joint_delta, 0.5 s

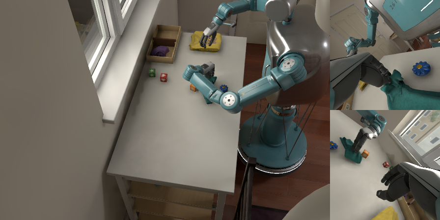R joints 29 62 -21 130 62 -59 8, 465 -224 114, 14 11 -98, 76 63 18, 26, tips 15 26 124, 21 67 125, 4 68 126. L joints 69 18 -65 74 115 -80 -80, 439 -19 67, -22 -32 -92, 52 76 -39, 0, tips 14 -37 125, 21 -50 126, 4 -49 126. Torso joints 221. Base. Camera 496 1369 1423, 10 -63 -77, -99 -9 -6

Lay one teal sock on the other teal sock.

R500500500500499500500501t500500500i500500500m500500500 L452472553313573415337500t506458477i496529484m501515491 B500500500
